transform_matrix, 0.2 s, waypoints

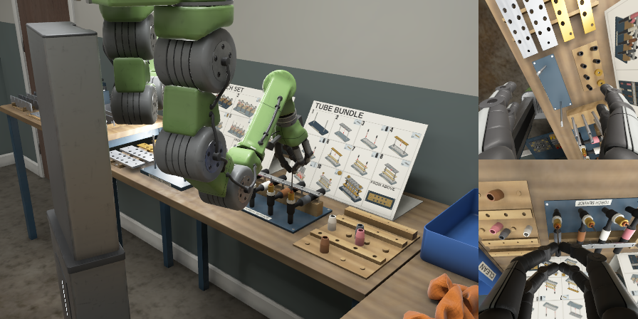R 470 32 1036, 34 13 -93, -29 96 3, 0, tips 18 -6 147, 18 9 147, -18 7 146, -18 -7 146. L 301 589 1068, 0 0 -100, 100 -9 0, 126, tips 18 74 147, 18 -74 147, -18 -74 147, -18 74 147. Base. Camera -263 -995 1529, 44 82 -35, 88 -48 0
right matrix: -0.897 -0.289 0.335 0.470 -0.259 0.957 0.131 0.032 -0.359 0.031 -0.933 1.036; gripper: 0.000; thumb: 0.018 -0.006 0.147; index: 0.018 0.009 0.147; middle: -0.018 0.007 0.146; ring: -0.018 -0.007 0.146
left matrix: 0.090 0.996 -0.001 0.301 0.996 -0.090 0.001 0.589 0.001 -0.001 -1.000 1.068; gripper: 0.126; thumb: 0.018 0.074 0.147; index: 0.018 -0.074 0.147; middle: -0.018 -0.074 0.147; ring: -0.018 0.074 0.147
base: 0.000 0.000 0.000

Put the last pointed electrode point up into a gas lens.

right matrix: -0.897 -0.288 0.334 0.470 -0.259 0.957 0.132 0.032 -0.358 0.032 -0.933 1.023; thumb: 0.018 -0.003 0.146; index: 0.018 0.003 0.145; middle: -0.018 0.005 0.146; ring: -0.018 -0.005 0.145
left matrix: 0.090 0.996 -0.001 0.302 0.996 -0.090 0.001 0.588 0.001 -0.001 -1.000 1.068
